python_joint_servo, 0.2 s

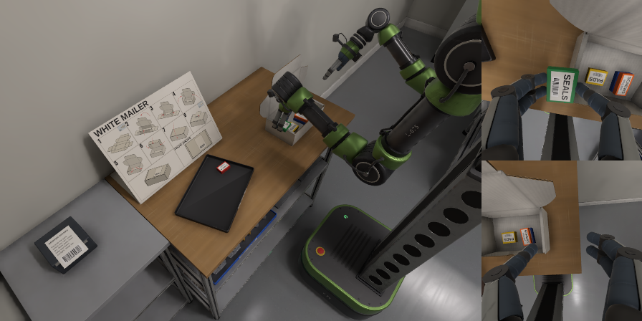R joints 5 -3 124 43 -100 92, 491 -174 198, 37 2 -93, 3 -100 -1, 75, tips 0 -47 146, 12 46 147, -12 46 147. L joints -4 3 106 37 -93 107, 506 131 118, 10 3 -99, 14 -99 -1, 40, tips 0 28 145, 12 -29 146, -12 -29 146. Torso joints 751. Base. Camera 92 851 929, 40 -46 -79, -75 -66 1
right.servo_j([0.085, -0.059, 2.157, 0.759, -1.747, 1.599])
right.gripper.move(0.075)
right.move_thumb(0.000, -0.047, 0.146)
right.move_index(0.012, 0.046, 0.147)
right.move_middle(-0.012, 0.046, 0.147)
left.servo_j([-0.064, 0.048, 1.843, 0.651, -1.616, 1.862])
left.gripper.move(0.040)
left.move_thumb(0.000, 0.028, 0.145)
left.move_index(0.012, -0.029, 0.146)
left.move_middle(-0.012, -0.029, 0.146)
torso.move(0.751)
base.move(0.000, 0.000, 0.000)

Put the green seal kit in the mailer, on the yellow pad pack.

right.servo_j([0.086, -0.059, 2.156, 0.761, -1.747, 1.599])
right.gripper.move(0.076)
right.move_index(0.012, 0.046, 0.146)
left.servo_j([-0.226, 0.076, 1.798, 0.607, -1.509, 1.976])
left.gripper.move(0.025)
left.move_thumb(0.000, 0.017, 0.142)
left.move_index(0.012, -0.020, 0.144)
left.move_middle(-0.012, -0.019, 0.145)
